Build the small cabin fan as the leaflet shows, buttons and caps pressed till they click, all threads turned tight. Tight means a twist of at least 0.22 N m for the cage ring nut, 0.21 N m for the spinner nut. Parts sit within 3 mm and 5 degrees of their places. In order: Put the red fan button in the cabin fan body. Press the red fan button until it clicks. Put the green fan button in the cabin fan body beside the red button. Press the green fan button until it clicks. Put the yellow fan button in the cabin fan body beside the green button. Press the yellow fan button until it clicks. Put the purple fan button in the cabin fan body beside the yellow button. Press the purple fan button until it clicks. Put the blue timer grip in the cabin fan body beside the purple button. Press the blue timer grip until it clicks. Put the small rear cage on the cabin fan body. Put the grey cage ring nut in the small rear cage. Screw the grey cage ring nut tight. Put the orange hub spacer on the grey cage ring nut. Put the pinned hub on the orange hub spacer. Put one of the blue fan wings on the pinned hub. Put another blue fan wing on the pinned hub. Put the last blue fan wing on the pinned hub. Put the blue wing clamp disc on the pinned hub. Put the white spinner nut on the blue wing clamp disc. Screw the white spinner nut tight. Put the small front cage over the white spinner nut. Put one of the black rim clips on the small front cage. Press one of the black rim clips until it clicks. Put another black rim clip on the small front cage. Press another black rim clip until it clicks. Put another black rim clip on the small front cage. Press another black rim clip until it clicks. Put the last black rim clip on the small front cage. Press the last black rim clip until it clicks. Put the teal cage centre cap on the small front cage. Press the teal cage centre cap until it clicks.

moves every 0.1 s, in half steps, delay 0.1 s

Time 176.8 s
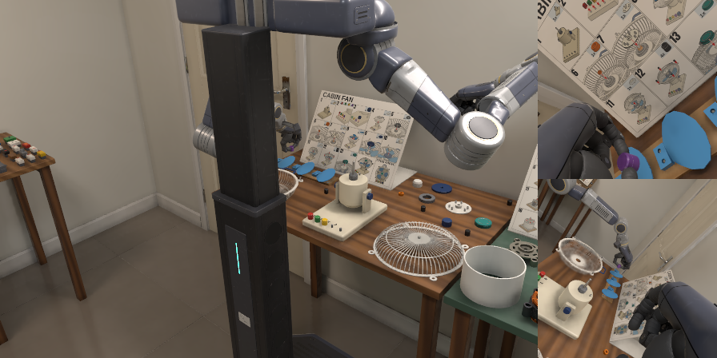C526 R617613549481596521434472570016t517525607i517568608m507543574r490540566l479539559e594594474 L510678670491598518434507425005t517467606i518440608m506455562r490457556l478458551e444626585

L510510378497488499500
L512510379497488499500
L515510380497488499500
L517508381499488498500
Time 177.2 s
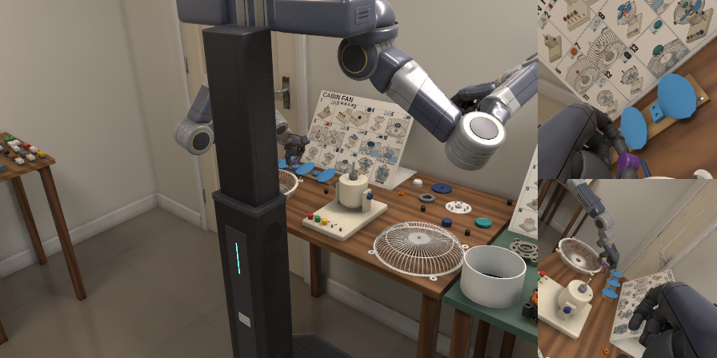C526 R618613549481596521434472570016t517525607i517568608m507543574r490540566l479539559e595594474 L514680640490598516442507419005t517467606i518440608m506455562r490457556l478458551e436618573

L520508382499488498500
L522508381498488501500e496490480
L525508382498488501500e501498493
L525508384500488500500
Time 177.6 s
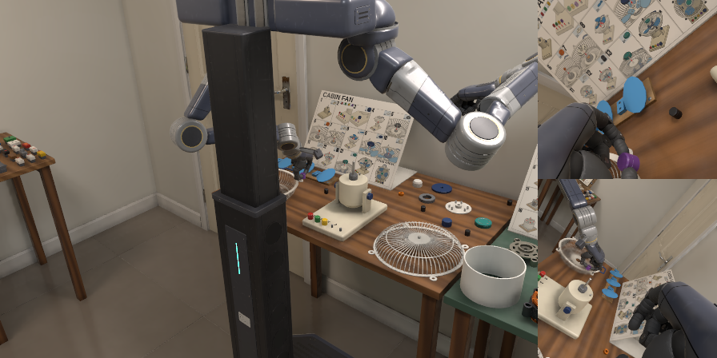C526 R618613549481596521434472570016t517525607i517568608m507543574r490540566l479539559e595594474 L518682617488598515449507415005t517467606i518440608m506455562r490457556l478458551e436616568

L528508385499488498500
L531506386497488499500
L531504386498488501500
L531504386498488501500
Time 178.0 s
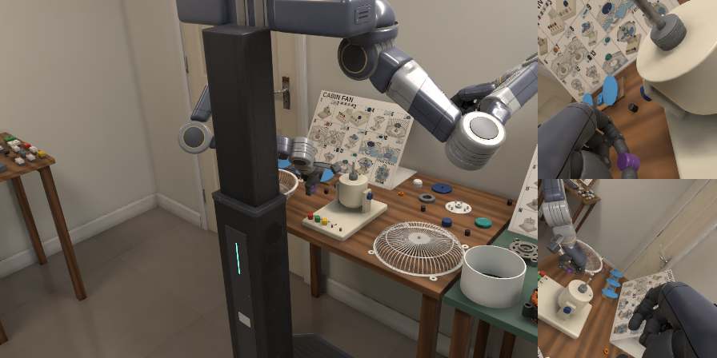C526 R618613549481596521434472570016t517525607i517568608m507543574r490540566l479539559e595594474 L526683589487598514458507409005t517467606i518440608m506455562r490457556l478458551e443620567

L529506393497490499500e555514476
L526506405497490499500e552502460
L521506419498492501500
L519510433497494499500e541496469
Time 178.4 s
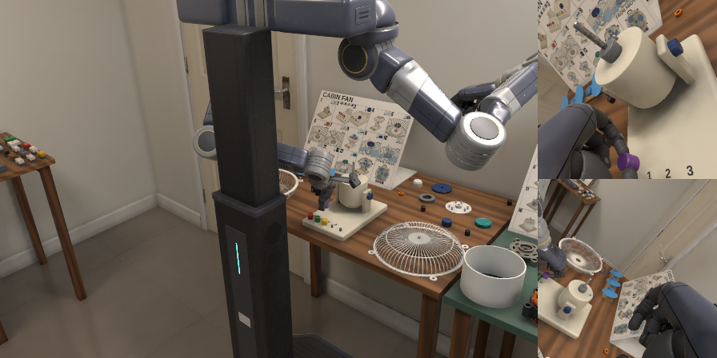C526 R618613549481596521434472570016t517525607i517568608m507543574r490540566l479539559e595594474 L532684571486598513464507407005t517467606i518440608m506455562r490457556l478458551e454621560

L512516453499494498500e535504489
L506520473e524506496
L501514488
L500504496497500499500
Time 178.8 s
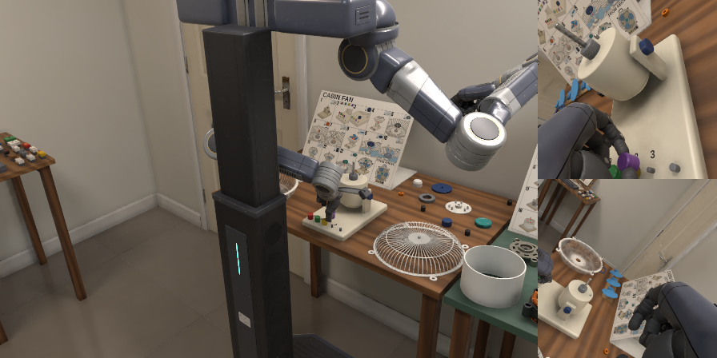C526 R618613549481596521434472570016t517525607i517568608m507543574r490540566l479539559e595594474 L534688564486598513467508406005t517467606i518440608m506455562r490457556l478458551e460621558

hold
hold
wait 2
L496500502
L495500504
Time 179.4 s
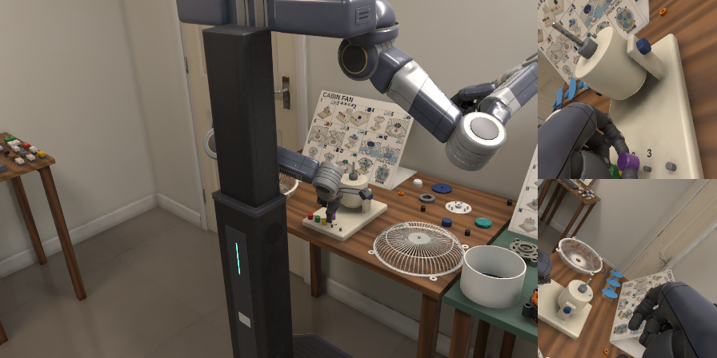C526 R618613549481596521434472570016t517525607i517568608m507543574r490540566l479539559e595594474 L534688564486598512467507406005t517467606i518440608m506455562r490457556l478458551e460621558

hold
hold
hold
L500514496
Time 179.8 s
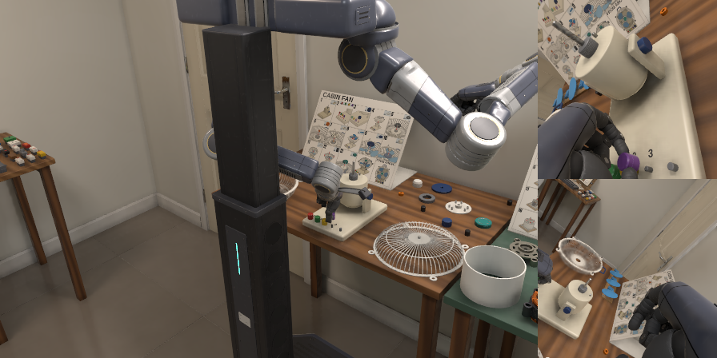C526 R618613549481596521434472570016t517525607i517568608m507543574r490540566l479539559e595594474 L534688564486598512467507406005t517467606i518440608m506455562r490457556l478458551e459622559

L500526491
L498522496
L497514503
L494510507
